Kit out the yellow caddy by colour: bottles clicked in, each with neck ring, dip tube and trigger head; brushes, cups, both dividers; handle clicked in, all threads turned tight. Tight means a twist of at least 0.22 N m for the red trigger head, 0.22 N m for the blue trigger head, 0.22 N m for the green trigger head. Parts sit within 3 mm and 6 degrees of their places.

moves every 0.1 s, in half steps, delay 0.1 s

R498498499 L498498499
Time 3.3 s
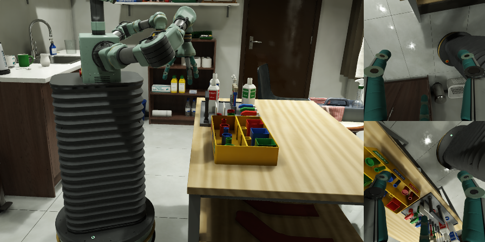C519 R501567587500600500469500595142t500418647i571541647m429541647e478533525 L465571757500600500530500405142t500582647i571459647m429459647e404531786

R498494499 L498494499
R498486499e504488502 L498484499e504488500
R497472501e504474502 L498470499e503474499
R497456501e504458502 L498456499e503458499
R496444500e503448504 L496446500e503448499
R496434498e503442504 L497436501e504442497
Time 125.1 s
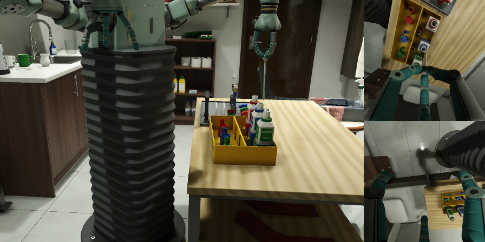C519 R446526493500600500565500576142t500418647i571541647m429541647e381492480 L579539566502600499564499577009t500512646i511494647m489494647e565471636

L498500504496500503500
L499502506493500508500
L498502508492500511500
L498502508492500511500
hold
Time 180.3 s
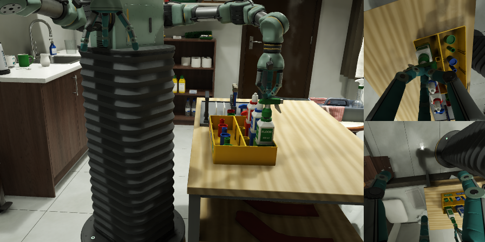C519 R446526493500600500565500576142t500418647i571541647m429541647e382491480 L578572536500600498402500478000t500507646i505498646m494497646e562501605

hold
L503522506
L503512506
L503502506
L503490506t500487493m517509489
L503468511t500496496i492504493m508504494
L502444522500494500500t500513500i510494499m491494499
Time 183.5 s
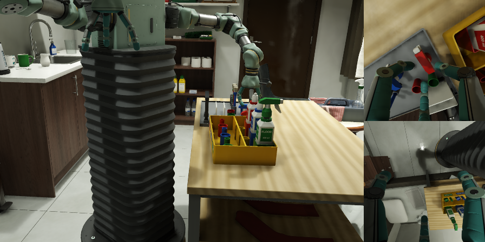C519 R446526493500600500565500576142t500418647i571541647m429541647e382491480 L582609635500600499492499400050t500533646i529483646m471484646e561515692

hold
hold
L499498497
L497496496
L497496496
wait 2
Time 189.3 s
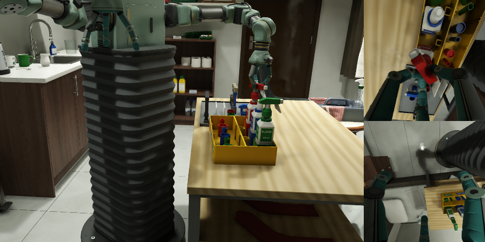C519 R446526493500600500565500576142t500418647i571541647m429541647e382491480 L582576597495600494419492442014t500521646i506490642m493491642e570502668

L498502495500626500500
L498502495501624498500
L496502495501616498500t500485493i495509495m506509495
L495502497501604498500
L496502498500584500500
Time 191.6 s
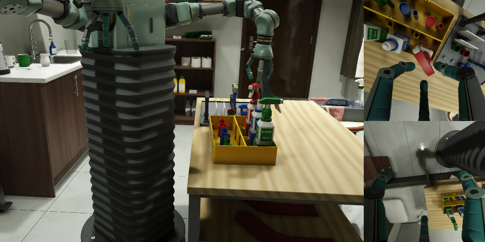C519 R446526493500600500565500576142t500418647i571541647m429541647e382491480 L581569595494600503422493562046t500532646i526484646m474484646e571493661

L501498507500420500500
L501498510498396499500
L500498512499380497500
L500498513499372497500
L498498512501368498500
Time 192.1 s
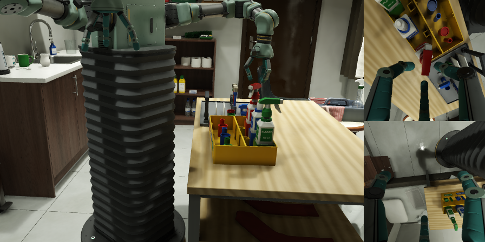C519 R446526493500600500565500576142t500418647i571541647m429541647e382492480 L582569596494600499400494499048t500532646i527484646m472484646e570495665

L496498511501368498500
L494498511501366498500
L493498510501368498500
L491498509500368500500
L491498509502368501500
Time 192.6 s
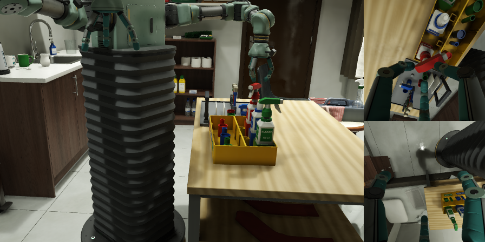C519 R446526493500600500565500576142t500418647i571541647m429541647e382492480 L581569598499600495445495416048t500532646i527484646m472484646e570499670

L490498506502366501500
L491498504502366501500e502506492
L490496501502368501500e503510490
L490498501502368501500e503508490
L490498501502368501500
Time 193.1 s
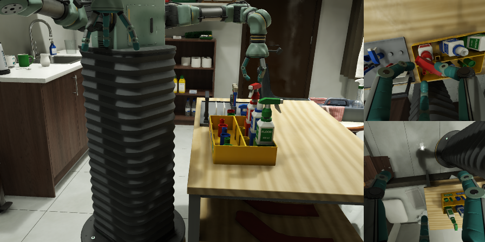C519 R446526493500600500565500576142t500418647i571541647m429541647e382492480 L580569599502600497540497408048t500532646i527484646m472484646e570501671

L491498500502368501500
L494498499499368502500
L495498497499368502500
L496498498499368502500
L497498496499368502500
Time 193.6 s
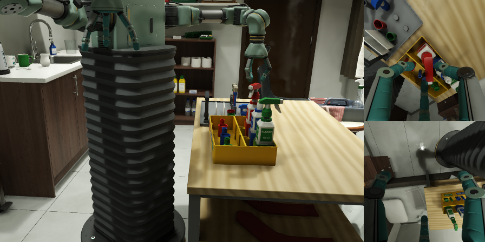C519 R446526493500600500565500576142t500418647i571541647m429541647e382492480 L579569599503600500598497483048t500532646i527484646m472484646e570505669

L499498497499368502500
L499498497499366502500
L501496498499368502500
L501498498499378502500
L503498499497392501500
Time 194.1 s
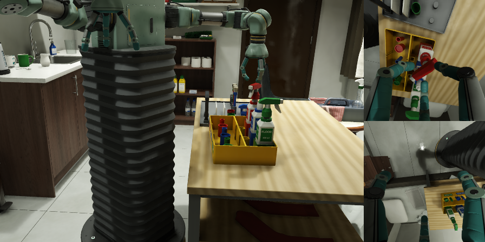C519 R446526493500600500565500576142t500418647i571541647m429541647e382492480 L579569598501600501569499573048t500532646i527484646m472484646e571509668

L502498501497414501500
L502498501498434499500
L499498502500460500500
hold
hold
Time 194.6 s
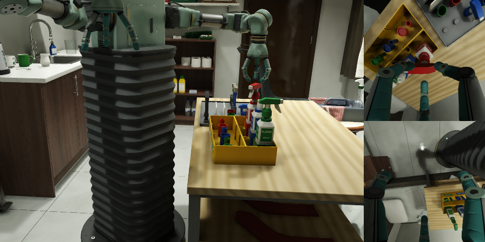C519 R446526493500600500565500576142t500418647i571541647m429541647e382492480 L579569598500600500521500598048t500532646i527484646m472484646e570513668

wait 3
L498498504
hold
hold
L498506504500498500500
L498514504500496500500
L498526504
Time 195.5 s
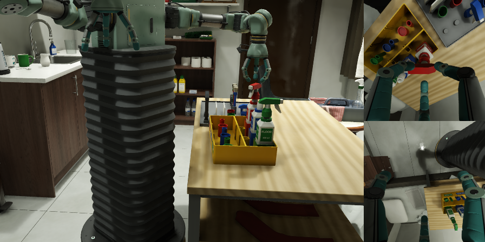C519 R446526493500600500565500576142t500418647i571541647m429541647e382492480 L579569598500600500520500598048t500532646i527484646m472484646e570513668

L499530502t500497500i497502500m503502500
L499526502t500489500i490506500m510506500
L499516502t500489500
L499508502t500497499i495503498m505503498e501500494
L497504501t500488495i484510492m516509492e501496498
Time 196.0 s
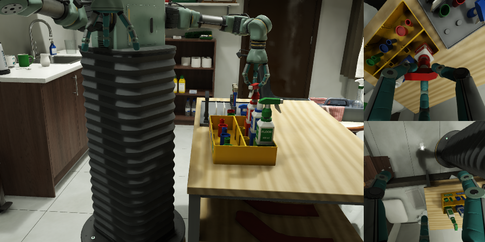C519 R446526493500600500565500576142t500418647i571541647m429541647e382492480 L579575598500600500519500598031t500523646i520488647m479488647e570516668

L496504503t500479489i473515482m527516482
L496504503500502500500t500481491i476513485m526515485
L498504504500516500500t500485492i481507488m525514485
L500506504500536500500t500485492i482503490m529517481
L500506504500562500500t500483490i480503488m531520477
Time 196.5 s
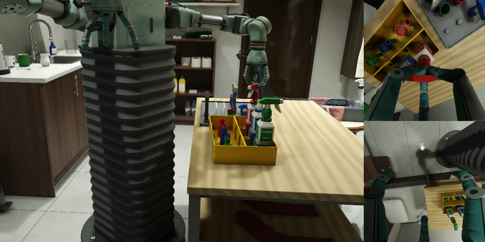C519 R446526493500600500565500576142t500418647i571541647m429541647e382491480 L579576598501600500521500598015t500515643i510501640m482488645e570515668

L502504505502586501500t500481488i476504484m534522473
L503504504502608501500i477503485m533523474
L504504505502622501500t500483490i478501487m531522477
L505504503502630501500i478499487m529524477
L505504503502634501500t500484490
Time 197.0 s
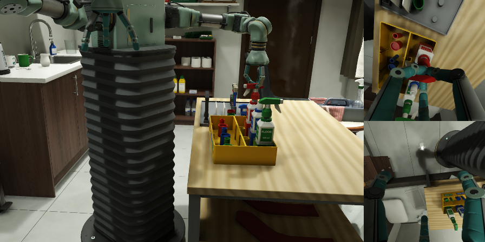C519 R446526493500600500565500576142t500418647i571541647m429541647e382491480 L580576598501600499574500567013t500513642i509503639m484487644e570513668

L504504500502634501500i478498488m528524478
L504504500502634501500i478497488
L503504499503634499500
L504504497501634498500i477496488m528525477
L502504496501634498500
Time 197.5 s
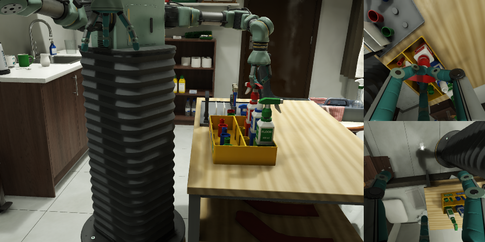C519 R446526493500600500565500576142t500418647i571541647m429541647e382491480 L581576597500600499597500475013t500513642i509503639m483488644e571509667

L502504496501634498500i477495489
L499504497501636498500
L499504497501636498500i477494489m528526477
L496504498500634500500e501476485
L496504498500634500500t500485491i478492490m528526477
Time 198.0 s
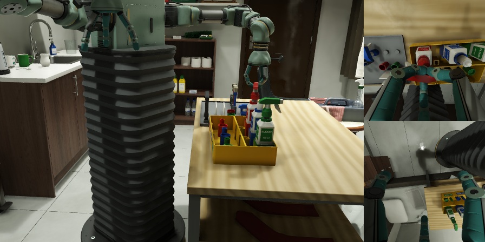C519 R446526493500600500565500576142t500418647i571541647m429541647e382491480 L582576596500600500532500405013t500513642i508503639m482488644e571505665

L496504500501634498500
L494504499501634498500
L493504501501634498500i479491491
L492504502500634500500
L493504505500636500500i481505486m533517478
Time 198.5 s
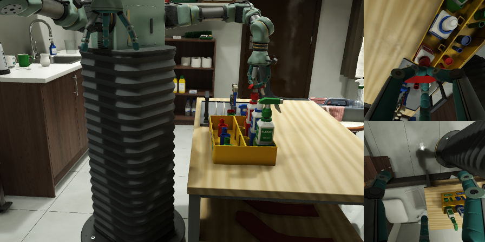C519 R446526492500600500565500576142t500418647i571541647m429541647e382492480 L581576595500600500439500421013t500513642i507501640m479491644e571500663

L492506507500636500500
L492506507498634499500
L492504507497632501500
L493504508499624502500t500484491i480502487m528521480
L496504507500612500500
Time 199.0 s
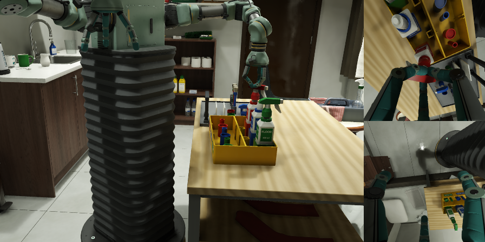C519 R446526493500600500565500576142t500418647i571541647m429541647e382492480 L579577595501600500400501508013t500513642i508504639m483487644e571497663

L497504505500590500500
L497502505500568500500i480501487m527523480
L498502504499540502500t500485491m526523481
L498502504499520502500
Li481500488m526523481
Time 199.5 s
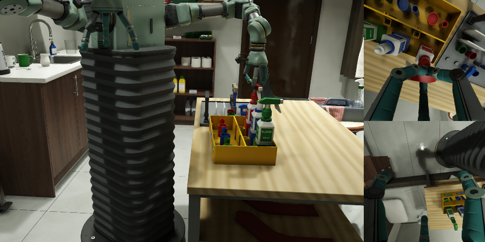C519 R446526493500600500565500576142t500418647i571541647m429541647e382492480 L579577596501600500424501565013t500513642i508504639m483488644e571495663

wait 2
Lt500492496i491502495m514512493
Lt500501500i499500500m501500500
L498500504t500501500i501499500m499499500
L498500504t500502500i502498500m498499500
L498496504t500503500i503498500m498499500
L499490502t500510502i512490504m493497501
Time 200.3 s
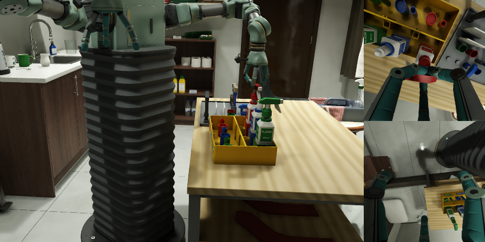C519 R446526493500600500565500576142t500418647i571541647m429541647e382492480 L579577596500600500426500567017t500515642i510503639m480486645e571495663

L499478502t500514503i519485506m490496501
L499466502t500511503i514485505m493498501
L499460502500496500500t500507502i508490503m498500501
L499462502500492500500i502494502
L499474502500480500500
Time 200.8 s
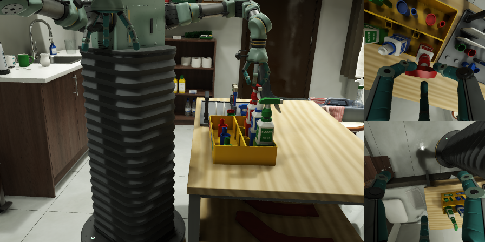C519 R446526493500600500565500576142t500418647i571541647m429541647e382492480 L579572596500600500426500567045t500530646i526487645m472483646e570493664

L500486500500468500500
L501496498500444500500t500501500i500499500
L504498497500420500500
L504498497500396500500
L506498497500380500500e504510489
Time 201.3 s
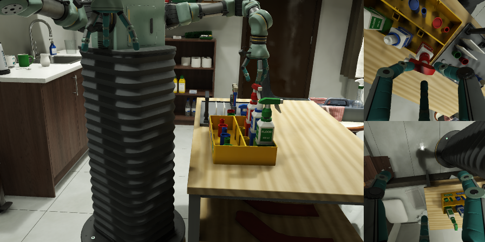C519 R446526493500600500565500576142t500418647i571541647m429541647e382492480 L579569596500600500409500542047t500532646i527484646m473484646e570493664

L505498498500372500500
L507498499500368500500
L509498500500368500500
L508498502500368500500
L510496503498368499500
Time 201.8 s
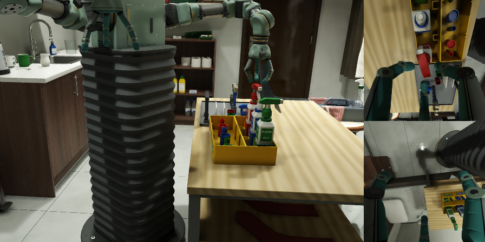C519 R446526493500600500565500576142t500418647i571541647m429541647e382492480 L581569595500600500412500452048t500532646i527484646m473484646e571495663

L506498506500368500500
L508498507500368500500
L505498507500368500500
L505498507500368500500
L502498508500368500500e500510504
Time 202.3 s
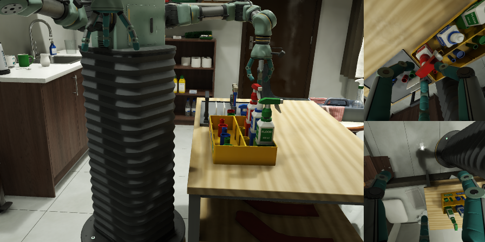C519 R446526493500600500565500576142t500418647i571541647m429541647e382492480 L583569595500600500492500400048t500532646i527484646m473484646e571499664

L501498507500368500500
L500498509500368500500
L498498508500368500500
L497498510500368500500
L496496507500368500500
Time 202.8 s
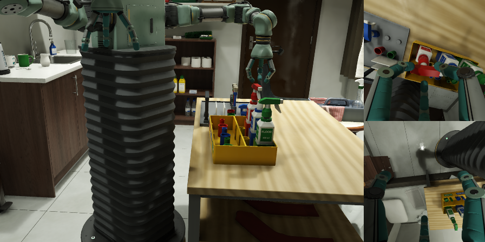C519 R446526493500600500565500576142t500418647i571541647m429541647e382492480 L583569597500600500578500438048t500532646i527484646m473484646e571502666

L496498507500366500500
L495498504500366500500
L494498503500368500500
L493498501500368500500
L493498501500370500500
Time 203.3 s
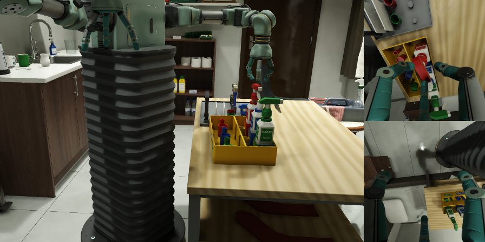C519 R446526493500600500565500576142t500418647i571541647m429541647e382492480 L583569598500600500595500532048t500532646i527484646m473484646e571506668

L494498499500378500500
L494498499500392500500
L496496498500412500500
L496498500500434500500
L497498501500462500500
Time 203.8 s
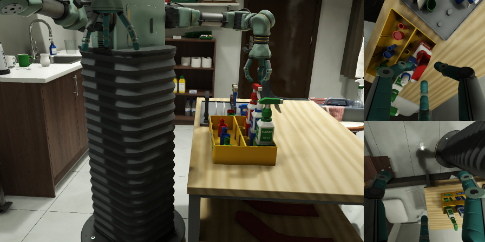C519 R446526493500600500565500576142t500418647i571541647m429541647e382492480 L582569597500600500537500593048t500532646i527484646m473484646e571511667

L497498501500482500500
L499496502
hold
hold
L499506502500520500500
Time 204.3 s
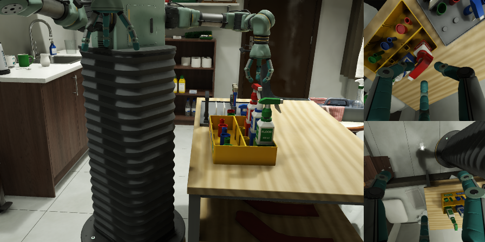C519 R446526493500600500565500576142t500418647i571541647m429541647e382492480 L582569597500600500520500598048t500532646i527484646m473484646e571511667

L498514499500536500500
L498526499500536500500
L498530499t500497500i497502500m503502500
L499526502t500489500i491506500m510506500
L499518502t500489500i491506500
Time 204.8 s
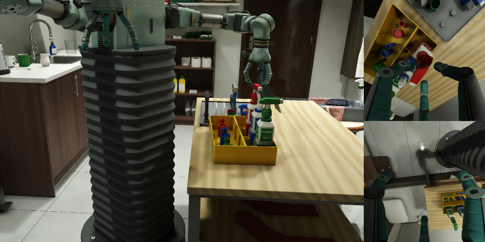C519 R446526493500600500565500576142t500418647i571541647m429541647e382492480 L582574597500600500537500593044t500530646i526485646m474485646e571513667

L499508502t500497499i495503498m505503498
L498504504t500487495i483510492m517510492e501498494
L498504504t500479489i472516483m527516483e501498494
L498504504500504500500t500476487i469518478m529516479e501498494
L499506502500518500500t500482490i473516482m521509486e501500494
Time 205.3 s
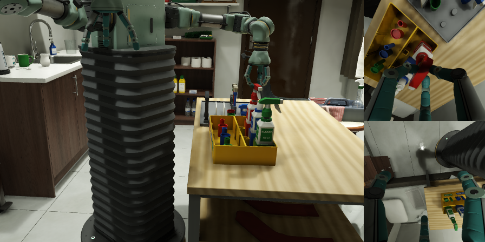C519 R446526493500600500565500576142t500418647i571541647m429541647e382492480 L582576597500600500538500593017t500516644i518488645m489499641e571513667

L500506500500536500500t500486493i474518483m515499493
L499504497498560499500t500486493i474522481m517497493
L500504496498582499500t500484491i472525478m520497490
L498504495501606498500i475525479m521496490
L497504496501622498500t500487492i477525481m519494492
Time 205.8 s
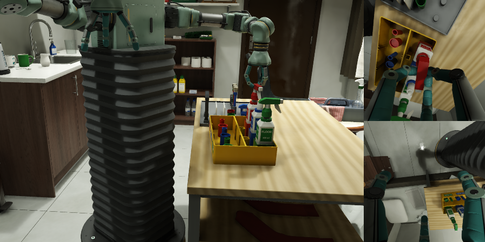C519 R446526493500600500565500576142t500418647i571541647m429541647e382491480 L582576596500600499569501572013t500513642i514486644m491504639e571512666

L496504495501630498500t500488493i479525483m518492493
L493504496500632500500t500489494i481525484m517490494
L490504497500634500500t500490494m516489495
L489504499498634499500i482525485m516488496
L490504501498634499500t500490495m516487496
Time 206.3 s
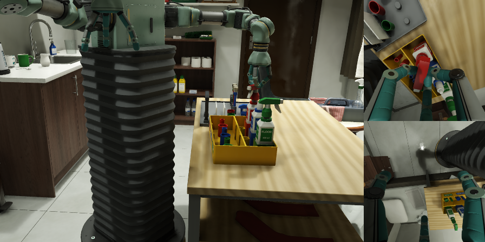C519 R446526493500600500565500576142t500418647i571541647m429541647e382491480 L581576595500600500599501486013t500513642i516487644m491503639e571508664

L492504502498634499500
L491506504500634500500
L492506507500634500500t500491495m515487496e500480496
L491506509500634500500i480523484m514486496e500480496
L493506510500634500500t500492495i480523485m513485497e499478502
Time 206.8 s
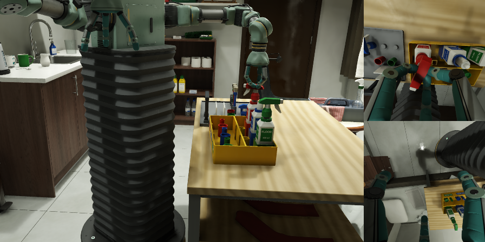C519 R446526493500600500565500576142t500418647i571541647m429541647e382491480 L579576595500600500543500410013t500513643i519489645m492502640e571505664

L494506511500634500500t500493496i480522485m512485498
L499506511499632502500t500492495i478522484m513486497
L500506512499624502500t500490495i476523482m514487496
L501506510499610502500t500490494i475523481m515487495
L501504510500590500500i474523480
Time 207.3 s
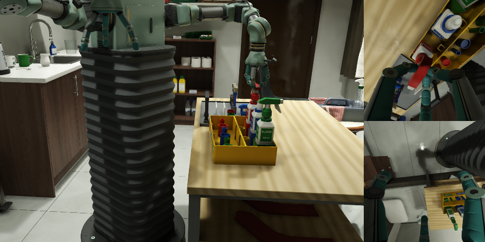C519 R446526493500600500565500576142t500418647i571541647m429541647e382492480 L578577596501600500451500413013t500513642i521490645m492501640e571500664

L501504507500568500500m515486496
L501504507500542500500
L500504504t500489494i473523479
L500504504501506503500
Lt500488493i470515483m515503490
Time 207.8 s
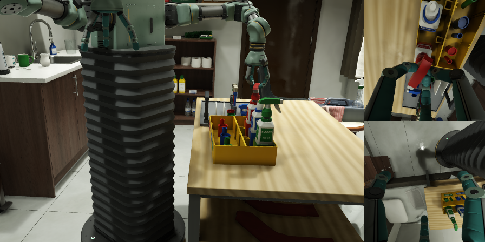C519 R446526493500600500565500576142t500418647i571541647m429541647e382492480 L579577597501600499422501438013t500513642i521490645m493501640e571499665

hold
Li471515483m513504491
Lt500495497i480512490m506499497
L497502505t500508502i497504498m492490504
Lt500517504i509498502m481484507
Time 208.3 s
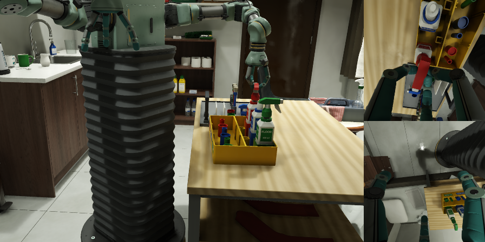C519 R446526493500600500565500576142t500418647i571541647m429541647e382492480 L579577597501600499421500438014t500514642i517487644m491504639e571499665

L497500505t500518504i512497502m479482507
L498496504t500513502i512496502m481483505
L499488502t500505501i506498501m494491502
L497476501t500501500i501499500m500497500
L497466501t500499500m503500500
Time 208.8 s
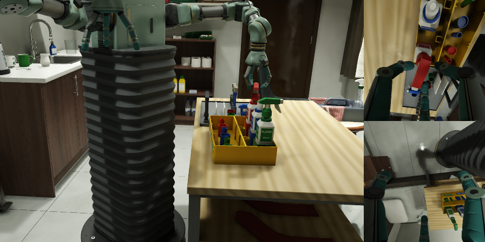C519 R446526493500600500565500576142t500418647i571541647m429541647e382492480 L579576597500600500421500438051t500533647i529484647m469483647e571499665

L497462501500496500500
L499464502500492500500
L499474502500484500500
L502486501500474500500
L503494499500454500500
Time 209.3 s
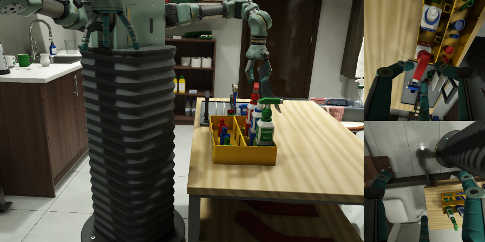C519 R446526493500600500565500576142t500418647i571541647m429541647e382492480 L579570597500600500425500434049t500532646i528484646m472484647e570496666

L505498498500436500500
L505498498500416500500
L507498499500406500500
L508498498500404500500
L508498498500412500500
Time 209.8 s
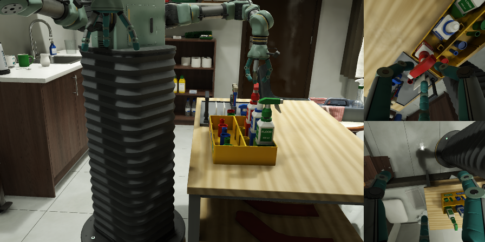C519 R446526493500600500565500576142t500418647i571541647m429541647e382492480 L580570597500600500470500405049t500532646i528484646m472484647e571497666

L505498498500430500500
L504498500500448500500
L502498501501470498500
hold
hold
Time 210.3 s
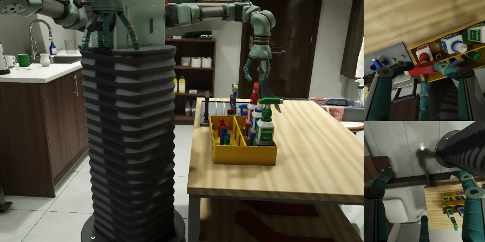C519 R446526493500600500565500576142t500418647i571541647m429541647e382492480 L582570596500600500514500401049t500532646i528484646m472484647e571499665

hold
L500506504498480499500
L500514504498464499500e501508498
L500526504500464500500
L499530502t500496500i497502500m504502500
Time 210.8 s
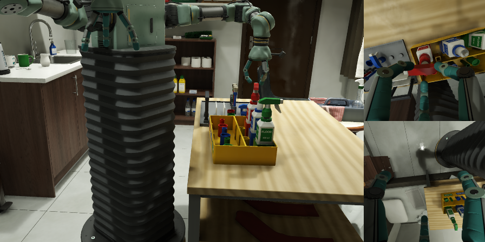C519 R446526493500600500565500576142t500418647i571541647m429541647e382492480 L582571596500600500527500404049t500532646i528484646m472484647e571500665

L499526502t500488500i490506500m511506500
L499518502i490506500m510506500
L499508502t500496499i495503499m505503498
Lt500487494i483510492m517510491
L498504504t500479489i474515483m527516482
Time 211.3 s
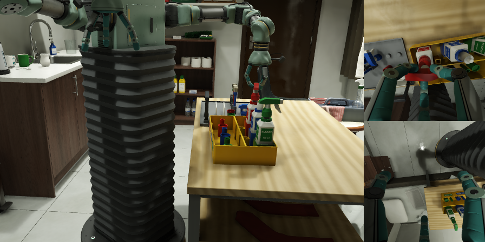C519 R446526493500600500565500576142t500418647i571541647m429541647e382491480 L582576596500600500532500405028t500522646i519489646m480488646e571502665

L499504502498502499500t500479489i475514484m528516482
L497506501500512500500i481506489m528517481
L497504501500528500500t500482489i481501490m531521477
L497504501500548500500t500480488i478499489m532525474
L497504501500564500500t500479487i476499487m532526472
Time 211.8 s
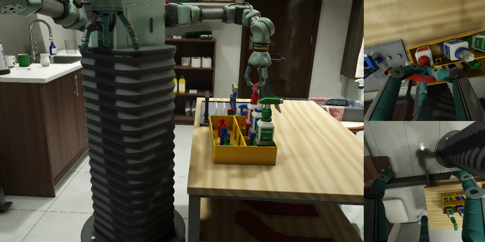C519 R446526493500600500565500576142t500418647i571541647m429541647e382491480 L582577596500600500523500403014t500514643i511502640m484487644e571503664

L497504501500580500500i476498487m532527471
L496504500500592500500i476497487m530527474
L495504502500592500500i476496488
L495504502498584499500
L494504503498570499500i476495488m530528473
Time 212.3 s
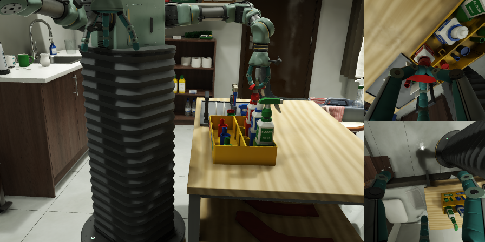C519 R446526493500600500565500576142t500418647i571541647m429541647e382491480 L581577595500600500464500407013t500513642i510502640m484487644e571501663

L495504504500560500500
L495504504500550500500i475493489m529530473
L495504504500544500500
L495504504500542500500i476492489m530530472
L494504506500542500500
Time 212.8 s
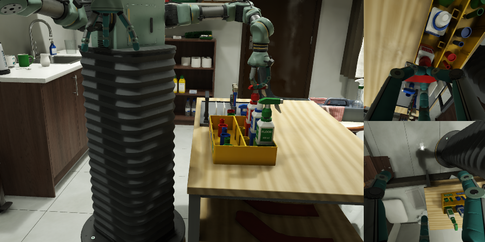C519 R446526492500600500565500576142t500418647i571541647m429541647e382491480 L581577594501600500430500429013t500513643i509500640m481489645e571499662

L493504508499542502500t500481488i477491489
L493504508499540502500t500480487i478508482m537520474
L493504510499540502500
L493504510500540500500
L493504510500542500500
